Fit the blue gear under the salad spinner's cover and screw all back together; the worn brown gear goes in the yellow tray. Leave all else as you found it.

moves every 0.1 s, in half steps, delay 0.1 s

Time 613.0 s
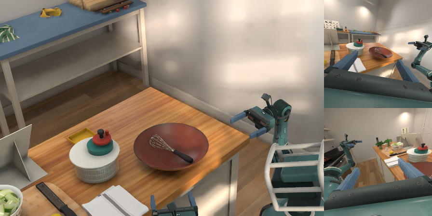C533 R567761608415507449448496585110e622831643 L497754512487507599599504513110e501823440

hold
R500498500 L500498500
R500490500e500490500 L500490500e500490500
R500480500e500480500 L500480500e500480500
R500470500e500470500 L500470500e500470500
R500462500e500460500 L500462500e500462500
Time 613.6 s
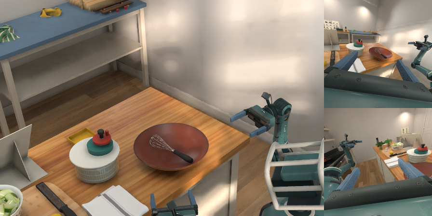C533 R567758608415507449448496585110e622829644 L497752512487507599599504513110e501821440

R500452500e501450502 L500452500e500452500
R500446500e501446502 L500446500e498446501
R500448500e501450502 L500448500e498448501
R500450500e501452502 L500450500e500450500
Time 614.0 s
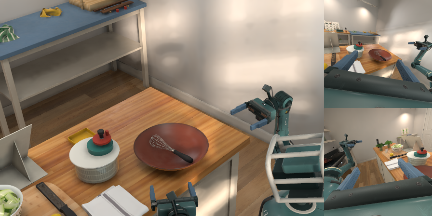C533 R567749607415508449448496585110e622819644 L497742512487508599599504513110e501811440

R500454500e500454500 L500456500e500454500
R500456500e500456500 L500456500e500456500
R500460500e499460498 L500460500e500460500
R500458500e500458500 L500458500e500458500
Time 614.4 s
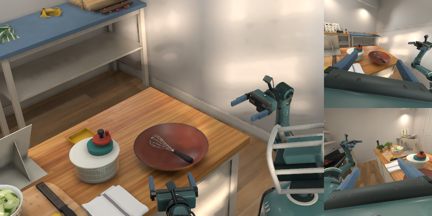C533 R567739607415507449448496585110e622809644 L497732512487508599599504513110e501801440

R500458500e500460500 L500460500e500460500
R500456500e500456500 L500456500e500456500
R500454500e500456500 L500454500e500454500
R500454500e500454500 L500454500e500454500
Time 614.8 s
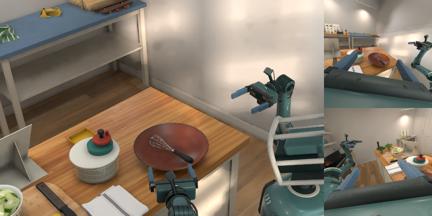C533 R567730607415507449448496585110e622800644 L497723512487508599599504513110e501793440

R500458500e500458500 L500458500e502458499
R500460500e500460500 L500458500e502458499
R500458500e500460500 L500458500e500458500
R500458500e500458500 L500458500e500458500
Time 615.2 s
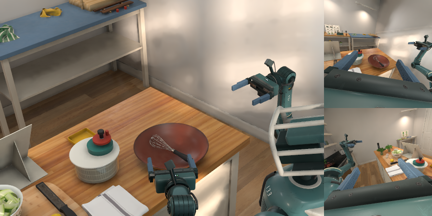C533 R567721607415507449448496585110e622791644 L497714512487508599599504513110e501783440

R500458500e500458500 L500458500e500458500
R500458500e500458500 L500458500e500458500
R500456500e500458500 L500458500e500458500
R500458500e500458500 L500458500e500458500
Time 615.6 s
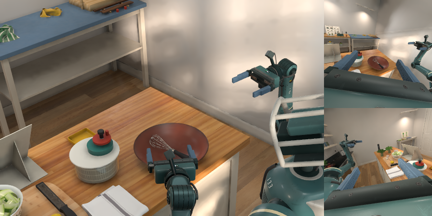C533 R567712607415507449448496585110e622782644 L497705512487508599599504513110e501774440

R500460500e500460500 L500460500e500460500
R500466500e499468498 L500466500e502466499
R500476500e500476496 L500476500e504476498
R500486500e503488497 L500486500
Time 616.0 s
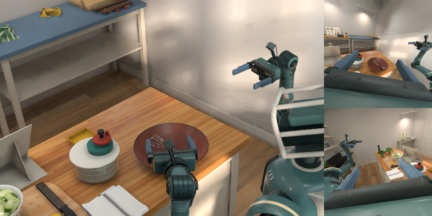C533 R567704607415507449448496585110e622774644 L497697512487508599599504513110e501766440

Re499496498
hold
hold
hold
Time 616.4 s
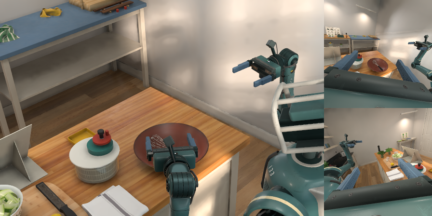C533 R567702608415507449448496586110e622773643 L497696512487508599599504513110e501765440

B502500502
B510499511
B523498524
B536498538
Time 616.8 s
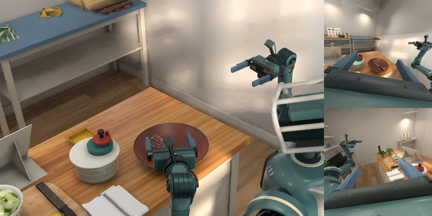C533 R564702608416507447447496584110e619772644 L496695511485507599599505515110e501765440

B547498549
B556498559
B562497566
R498500500 B566498571
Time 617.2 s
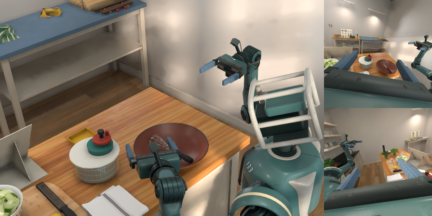C533 R532702611424507435435496576110e587772654 L480695505470507595595504530110e497765436

B567498572
B565498569
B561498565
B555498559
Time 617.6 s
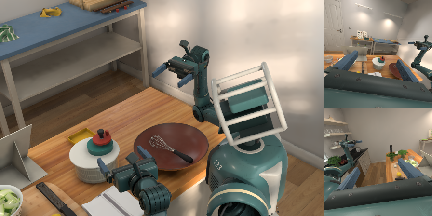C533 R490702607439508421421497561110e535772660 L460696492451508587587504548110e491764428

B546498550
B535498538
B522499524
B510499511
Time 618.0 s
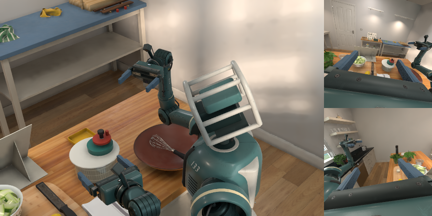C533 R463702599451508413413497549110e497772658 L449696482440508580580504560110e488764422

hold
hold
hold
hold
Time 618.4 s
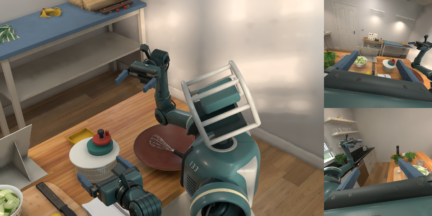C533 R463702599451507413413496549110e492772657 L449695481440507579580504560110e488764421

hold
hold
hold
E493502
E472510
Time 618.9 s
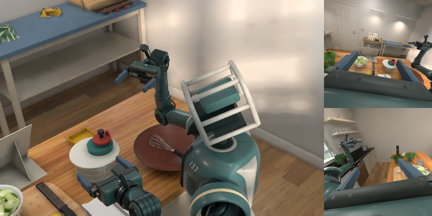C533 R462702599451507413413496549110e492772657 L449695481439507579580504560110e488764421

E439521
E405533
E380542
E371545
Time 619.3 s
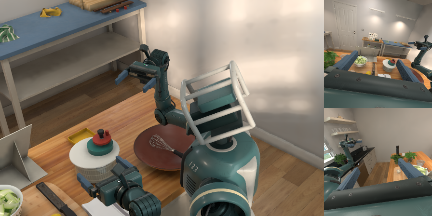C533 R462702599451507413413496549110e492772657 L449695481439507579580504560110e488764421

E379542
E403533
E439521
hold
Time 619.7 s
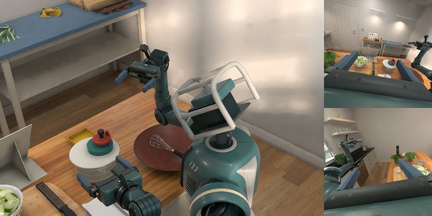C533 R462702599451507413413496549110e492772657 L449695481439508579580504560110e488764421

hold
hold
hold
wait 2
R492510506499504486500
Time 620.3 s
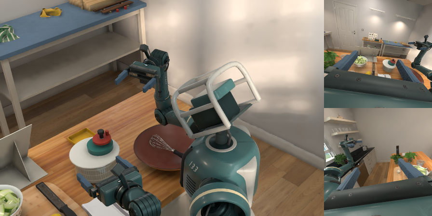C533 R462702599451507413413496549110e492772657 L449695481439507579580504560110e488764421

R486524514497508471493
R476542524496512450500
R467556532493516434489
R463564537493520424500
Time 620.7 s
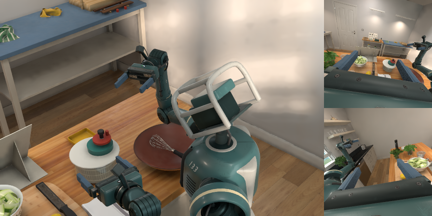C533 R459707602449516415416514553103e496772660 L449695481439507579580504560110e488764421

R462566539493522421494e537478527
R463568540493526421500
R463568540493532421495
R464568542495538424500
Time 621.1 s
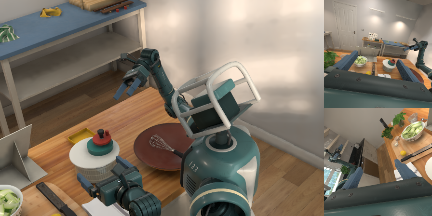C533 R452720609452539422446558562091e504768666 L449695481439507579580504560110e488764421

R464566542497542426494
R464566542498546427500
R463564543499548432495
R463564543501552435500
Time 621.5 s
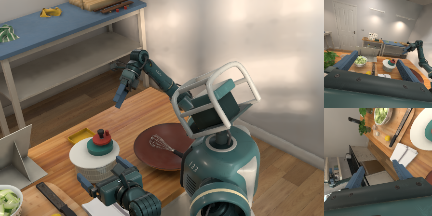C533 R444734618458562433503574567080e509760669 L449695481439507579580504560110e488764421

R464564542503556436494
R464564542504562441500e481480495
R464564542507564445494e483482495
R467564545510568448500e479480493
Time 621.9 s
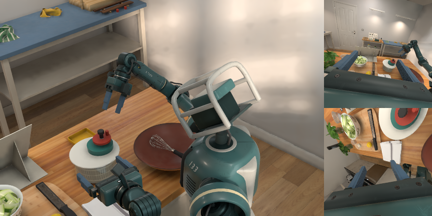C533 R436748627468580449560559554069e506757669 L449695481439508579580504560110e488764421

R465562543510568451495e474484490
R464562544512572457500e473486489
R464562544514574460495e473482489
R467560545518574465500e472482487
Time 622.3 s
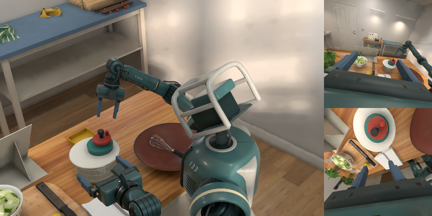C533 R429761636478592469594528517058e501753667 L449695481439508579580504560110e488764421

R467558545521574468495e465484482
R467558542520574471500e467486481
R472552538518568475500e462484479
R478540530516552482500
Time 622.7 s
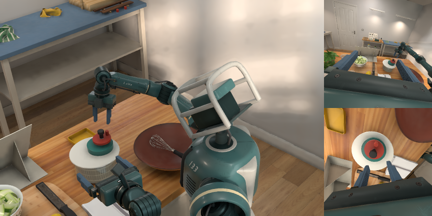C533 R422773645491599490594505467048e494750663 L449695481439508579580504560110e488764421

R487526518511534488500
R493512508506518495500
R498504504503506497497
hold
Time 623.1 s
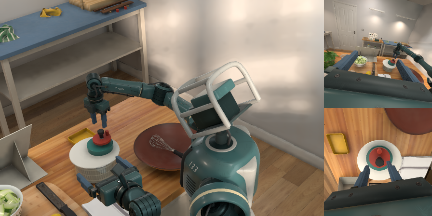C533 R419780650500600500582500442048e489749660 L449695481439508579580504560110e488764421

R500500500
hold
hold
R501510492500502500500
R503522487
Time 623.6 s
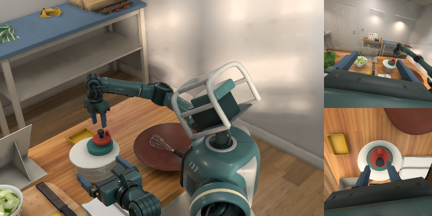C533 R419780650500600500582500442045e489749660 L449695481439507579580504560110e488764421

R502534490
R500538497
R500534500
R500524500
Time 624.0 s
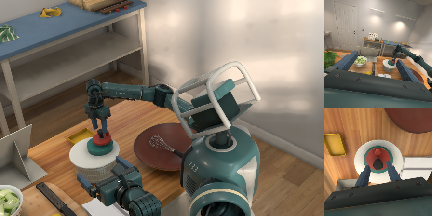C533 R419787648500600500581500442045e490751660 L449695481439508579580504560110e488764421

R500512500
hold
hold
R500500500500500500460
R500500500500500500460
